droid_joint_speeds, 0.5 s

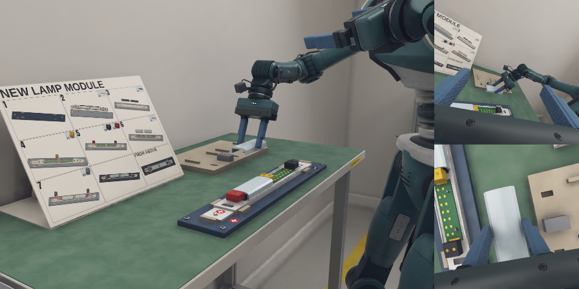R joints 51 45 -68 111 -118 70 1, 441 -112 934, 20 33 -92, 86 -51 0, 46. L joints -7 30 53 134 -61 84 -11, 311 284 1226, 53 -84 -7, -77 -51 38, 110. Torso joints 486. Base. Camera 484 1054 1197, 4 -97 -23, -100 -4 0

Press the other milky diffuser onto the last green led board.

[0.01, -0.30, -0.14, 0.09, -0.25, 0.12, 0.37, 0.67, 0.00, 0.00, 0.00, 0.00, 0.00, 0.00, 0.00, 0.00, 0.001, 0.000, 0.000, 0.000]
